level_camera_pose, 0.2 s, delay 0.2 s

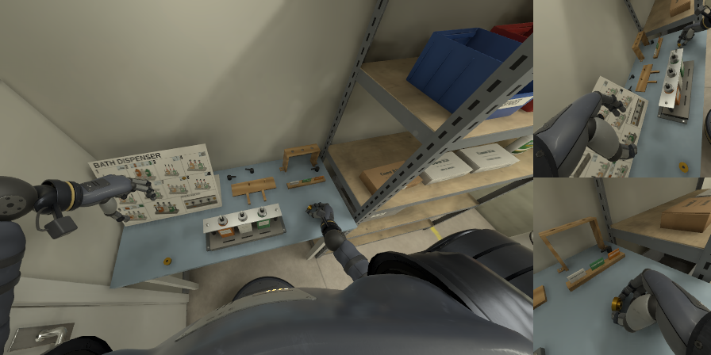R 204 745 350, -50 71 50, 71 0 70, 12, tips 15 27 125, 15 65 126, 7 43 67, -10 41 60, -22 41 55. L -351 442 214, 0 100 0, -52 0 -85, 62, tips 15 -8 125, 24 -85 125, 6 -85 125, -10 -40 66, -21 -39 60. Base. Camera 763, 0 82 58, 100 0 0
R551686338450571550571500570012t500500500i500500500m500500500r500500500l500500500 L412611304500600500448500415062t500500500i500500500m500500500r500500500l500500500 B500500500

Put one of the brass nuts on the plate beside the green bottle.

R551687337449569552571500570000t501505499i501494499m500501500 Li500499500r500500499
